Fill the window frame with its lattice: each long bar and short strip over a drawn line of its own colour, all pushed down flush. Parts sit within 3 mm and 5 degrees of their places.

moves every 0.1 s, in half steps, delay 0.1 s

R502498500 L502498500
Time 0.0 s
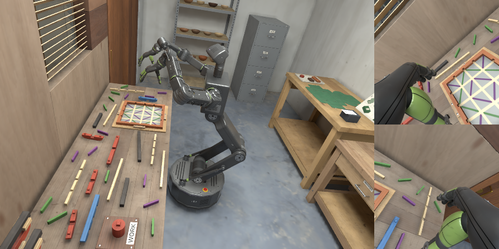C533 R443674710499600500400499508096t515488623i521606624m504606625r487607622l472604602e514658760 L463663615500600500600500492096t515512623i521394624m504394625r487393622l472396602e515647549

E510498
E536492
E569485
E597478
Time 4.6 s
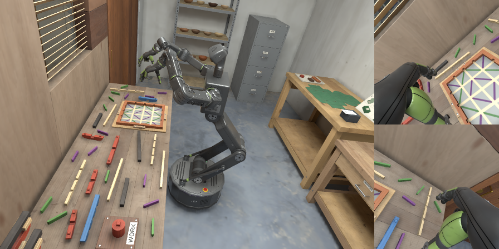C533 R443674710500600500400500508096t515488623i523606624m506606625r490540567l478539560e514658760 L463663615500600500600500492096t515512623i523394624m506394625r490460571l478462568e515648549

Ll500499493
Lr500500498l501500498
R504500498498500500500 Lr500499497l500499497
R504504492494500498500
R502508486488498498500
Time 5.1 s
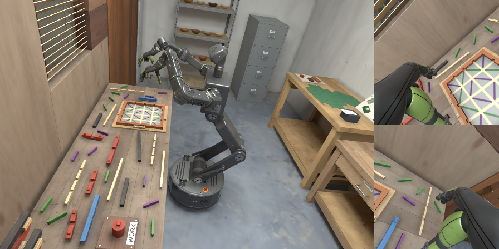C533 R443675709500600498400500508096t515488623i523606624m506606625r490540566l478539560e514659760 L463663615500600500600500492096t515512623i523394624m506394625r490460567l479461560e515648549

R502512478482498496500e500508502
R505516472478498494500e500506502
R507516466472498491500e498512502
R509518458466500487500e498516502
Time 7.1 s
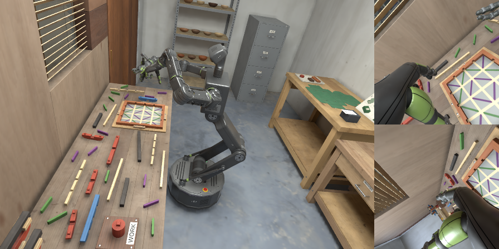C533 R424660686467434433458574448096t515488623i523606624m506606625r490540566l478539560e518687766 L463663615500600500600500492096t515512623i523394624m506394625r490460567l478461560e515647549

R426502590417536438500e502530496
R432504587419534442500e500522494
R438504579423530446500
R449504567429526449500
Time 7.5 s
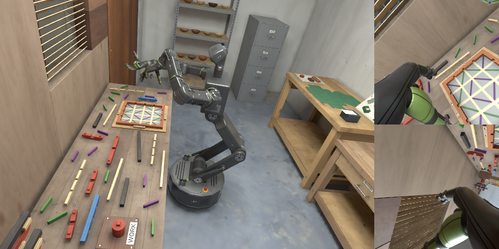C533 R407661707426433488469549418096t515488623i523606624m506606625r490540566l478539560e518692765 L463663615500600500600500492096t515512623i523394624m506394625r490460567l478461560e515647549

R457502555433520451500
R467500541437516455500e484506480
R475502527443512455500e482508476
R484514516449506453500e482504478
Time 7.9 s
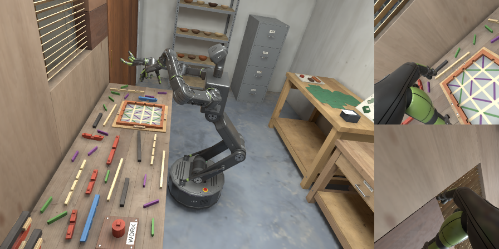C533 R399663717410462521470520407096t515488623i523606624m506606625r490540566l478539560e515693761 L463663615500600500600500492096t515512623i523394624m506394625r490460567l478461560e515647549

R490522514453504449500e486494484
R496538520457502445500e490492490
R505552530463502441500e492484498
R515570544471502435500
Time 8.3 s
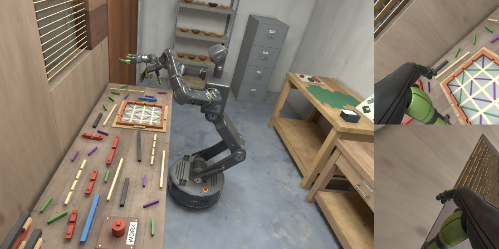C533 R396672721405508529471500404096t515488623i523606624m506606625r490540566l478539560e513691759 L463663615500600500600500492096t515512623i523394624m506394625r490460567l478461560e515648549

R531578567475504431500
R546584585479508430500e515470526
R560580599481510432500e519470530
R572570606483512436500e525470533
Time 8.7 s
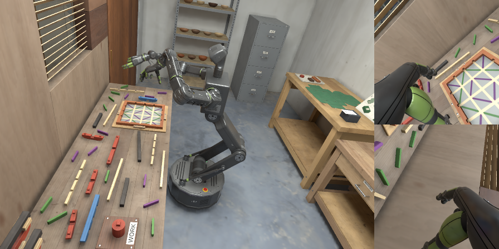C533 R404691737423558527467499406096t515488623i523606624m506606625r490540566l478539560e517686765 L463663615500600500600500492096t515512623i523394624m506394625r490460567l478461560e515648549

R584562608483512440500e525474533
R588546604483512446500e527474531
R590536596483512450500e525476527
R590522586481512456500e523478524
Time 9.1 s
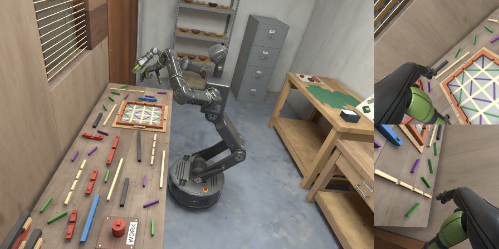C533 R423705759457587522459503409096t515488623i523606624m506606625r490540566l478539560e523680772 L463663615500600500600500492096t515512623i523394624m506394625r490460567l478461560e515648549

R588514574481512462500e525482525
R583508564483510466500e524486518
R575500554485508472500e520486516
R565498543484508476500e518484514
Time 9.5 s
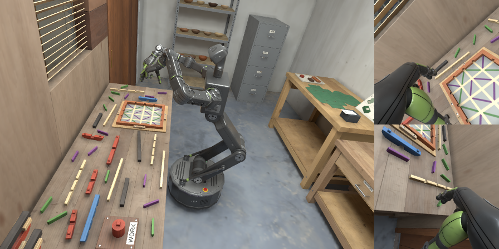C533 R442709774484598511453502412096t515488623i523606624m506606625r490540566l478539560e530677778 L463662615500600500600500492096t515512623i523394624m506394625r490460567l478461560e515648550

R555496533486506480500
R545494525490504486500
R536494519492502490500
R526494513494502492500
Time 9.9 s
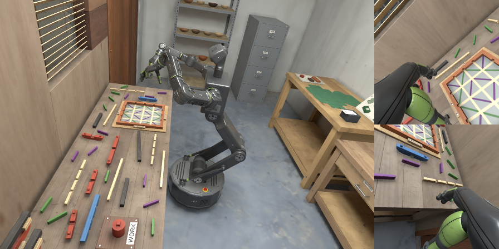C533 R454709782498600502449500414096t515488623i523606624m506606625r490540566l478539560e533676780 L463663615500600500600500492096t515512623i523394624m506394625r490460567l478461560e515648550

R516496506
hold
hold
hold
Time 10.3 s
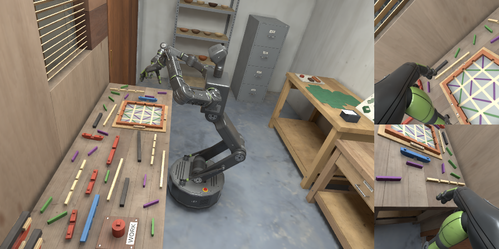C533 R456709783500600500449500414096t515488623i523606624m506606625r490540566l478539560e533676780 L463663615500600500600500492096t515512623i523394624m506394625r490460567l478461560e515648550

hold
R502496498
R504494496
hold
R504496496
hold
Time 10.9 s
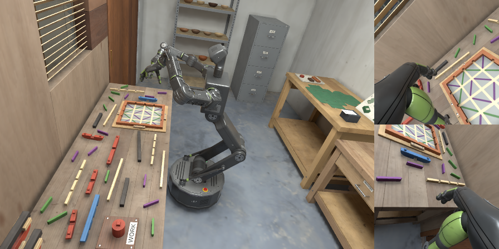C533 R457708783500600500449500414096t515488623i523606624m506606625r490540566l478539560e534676780 L463663615500600500600500492096t515512623i523394624m506394625r490460567l478461560e515648550

hold
Rt500505501i500493501m500494500 L476526488500508500500t500495501i500507501m500506500
Rt500512501i500485501m500488500 L448556477500514500500t500488501i500515501m500512500
Rt500513501i500486501m500488500 L431580467502518500500t500487501i501514501m500512500
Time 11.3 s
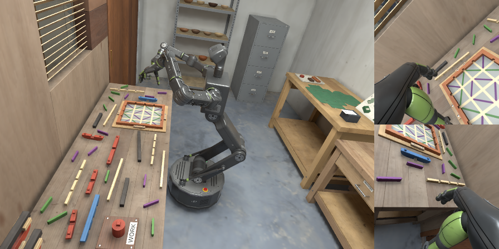C533 R457708783500600500449500414090t515494624i523597626m506600625r490540566l478539560e534676781 L457668613500600500599500487090t515506624i523403626m506400625r490460566l478461559e514652548

Rt500513500i501489500m500488500 L423586464502522500500t500487500i501511500m500512500
Rt500512500i501489500m500488500 L421588464500524500500t500488500i500511500m500512500
Rt500513500i500490500m500488500 L421588466500522502500t500487500i500511500m500512500e490542498
Rt500512500i500489500m500488500 L419588466500522502500t500487500i500511500m500512500e490536502
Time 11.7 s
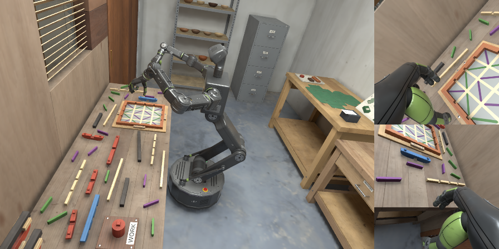C533 R456708782500600500449500414054t515512624i524580626m506582625r490540566l478539560e534676781 L437690605501600500595499469054t515488624i524420626m506418625r490460566l478461559e513662546

Rt500511500i500488500m500488500 L419588464502522502500t500489500i500512500m500512500
Rt500510500i500487500m500488500 L419590466502522502500t500491500i500513500m500512500
Rt500509500i500494500m501488500 L419590466500524502500t500491500i500506500m500512500
Rt500509500i500494500m501495500 L421586466500522502500t500491500i500505500m500505500
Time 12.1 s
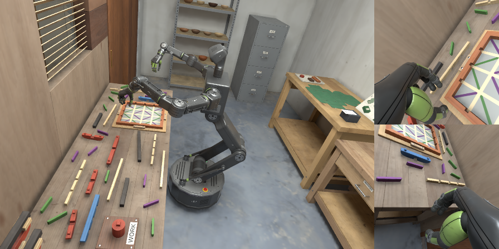C533 R457708782500600500449500414030t515523624i524568626m506569626r490540566l478539560e534676781 L422707598501600500589499454030t515477624i524432626m506431626r490460566l478461559e508671550

Rt500503500m500496500 L425580468502520502500t500497500m500504500
Ri500498500m500499500 L442562477502516502500t500499500m500501500
Rt500504499i499497499m500496499r500500499l501500499 L462540485500512502500t500496499i500504499m500504499r500500499
Rt500501500i500499500m500499500r500500499l501500500 L482516494t500499500i500501500m500501500
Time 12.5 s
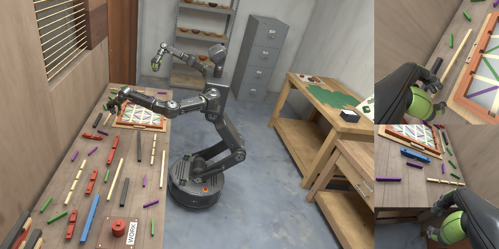C533 R456708782500600500449500414022t515527624i524564626m507565625r490540566l479539560e534676781 L409722593500600500583500444022t515472624i524436626m506435625r490460566l478461559e500678559

Rt500502500i500501500r499500500 L496504498t500499500
Ri500501500r500500501
hold
hold
hold
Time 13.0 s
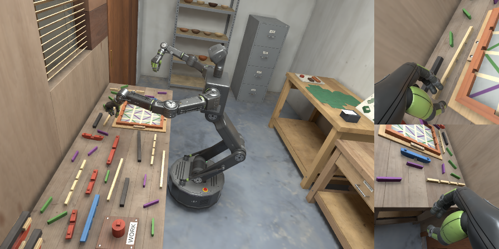C533 R456708782500600500449500414020t515529624i523564625m506564625r490540566l479539560e534676781 L408722592500600500582500443021t515472624i524436626m506436625r490460566l478461559e499679560

L504496500
hold
L504494498
hold
hold
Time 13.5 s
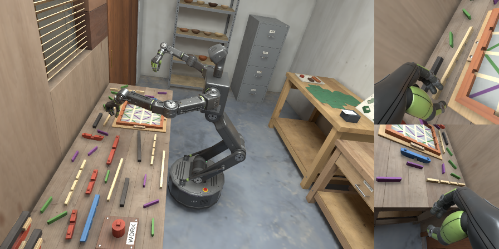C533 R457708782500600500449500414020t515529624i523564625m506564625r490540566l479539560e534676781 L408722593500600500582500443021t515472624i524436626m506436625r490460566l478461559e500679560

hold
B500499503
B499494512
B497488525
B496482538
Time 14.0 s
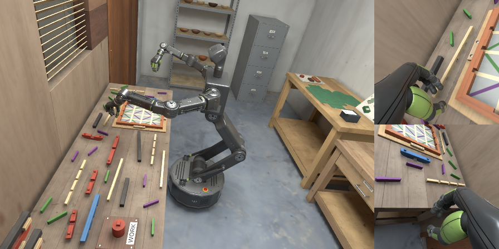C533 R454708780500600501451500413020t515529624i523564625m506564625r490540566l479539560e531676781 L410722590500600500584500445021t515472624i524436626m506436625r490460566l478461559e504679560

R504498504498500500500 B495477549
B494472559
L502498502 B494468566
B494466572
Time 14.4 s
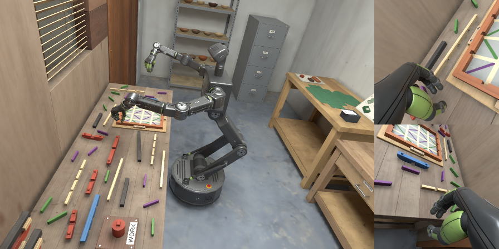C533 R439708770500600500465500406020t515529624i523564625m506564625r490540566l479539560e513676782 L426722574500600500591500459021t515472624i524436626m506436625r490460566l478461559e525679559

R502500500 B494464576
B494464576
B494465574
B494467570
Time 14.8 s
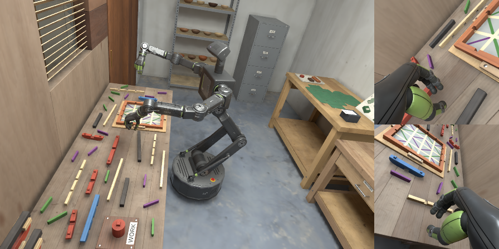C533 R421708751500600500487500401020t515529624i523564625m506564625r490540566l479539560e490676779 L451722557500600500598500481021t515472624i524436626m506436625r490460566l478461559e552679565

B494470564
B494473557
B495479545
B497484533
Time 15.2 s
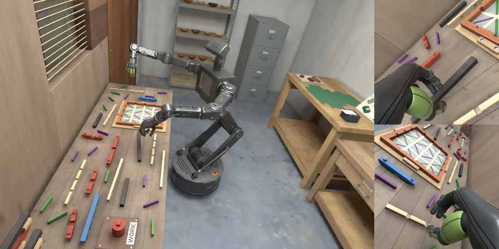C533 R409708731500600500507500400020t515529624i523564625m506564625r490540566l479539560e473676773 L477722547500600500600500501021t515472624i524436626m506436625r490460566l478461559e571679573

B498490521
B499496509
hold
hold
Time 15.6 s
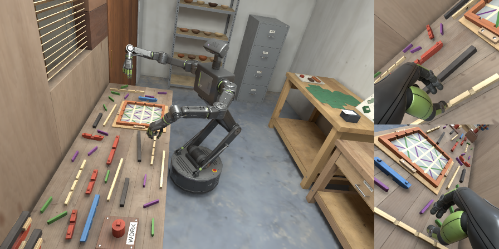C533 R406708726500600500511500401020t515529624i523564625m506564625r490540566l479539560e470676771 L482722546500600500600500505021t515472624i524436626m506436625r490460566l478461559e575679575

hold
hold
hold
hold
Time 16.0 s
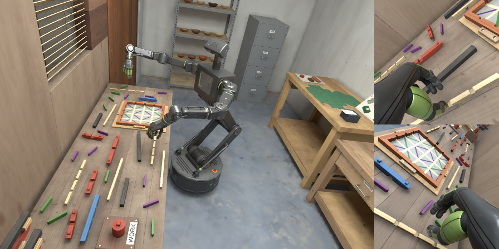C533 R407708726500600500511500401020t515529624i523564625m506564625r490540566l479539560e470676771 L482722545500600500600500504021t515472624i524436626m506436625r490460566l478461559e575679575

hold
hold
R502518504 L493514502
R501538506 L486528504500502500500
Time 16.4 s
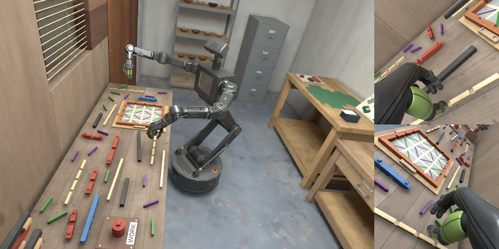C533 R407710727500600500511500401020t515529624i523564625m506564625r490540566l479539560e470676772 L482723545500600500600500504021t515472624i524436626m506436625r490460566l478461559e574679575

R499546507 L489524504
R498540506
R501522506
hold
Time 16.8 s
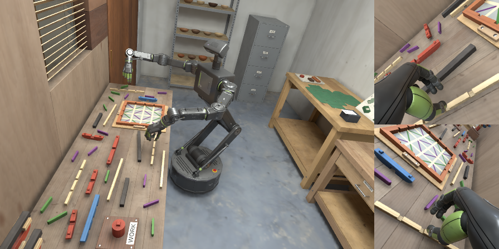C533 R406718728500600500511500401020t515529624i523564625m506564625r490540566l479539560e470680772 L480726546500600500600500504021t515472624i524436626m506436625r490460566l478461559e572681576

hold
R504496498500502500500
hold
hold
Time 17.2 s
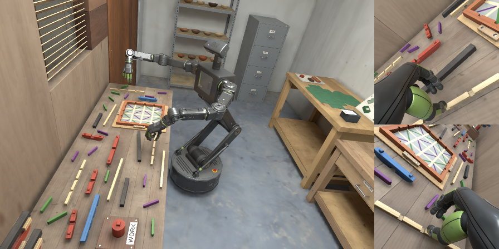C533 R406718728500600500510500400020t515529624i523564625m506564625r490540566l479539560e470680773 L480726546500600500600500504021t515472624i524436626m506436625r490460566l478461559e572681576

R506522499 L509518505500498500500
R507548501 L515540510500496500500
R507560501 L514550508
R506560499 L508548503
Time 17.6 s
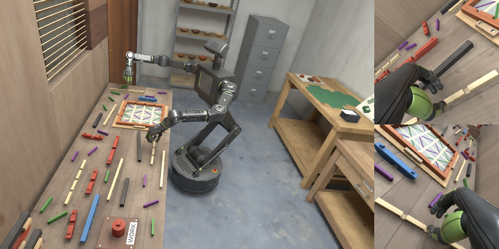C533 R407727728500600500510500401020t515529624i523564625m506564625r490540566l479539560e471684774 L482733547500600500600500505021t515472624i524436626m506436625r490460566l478461559e575684575

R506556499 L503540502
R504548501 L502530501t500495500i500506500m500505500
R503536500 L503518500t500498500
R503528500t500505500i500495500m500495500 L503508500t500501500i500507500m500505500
